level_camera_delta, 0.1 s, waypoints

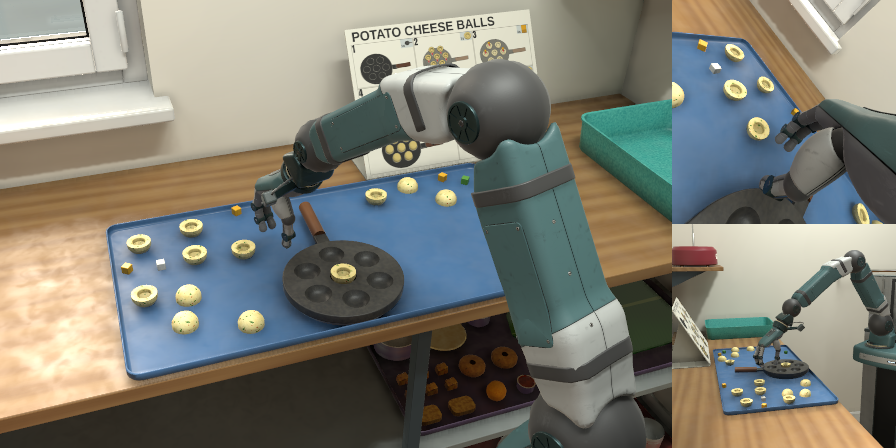R -92 698 986, 0 100 -1, -57 1 82, 44, tips 15 17 124, 24 77 125, 7 77 125. Base. Camera 775, 0 57 82, 100 -1 0

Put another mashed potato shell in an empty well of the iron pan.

R440515528501495501499t500501500i500500500m500500500 B500500500
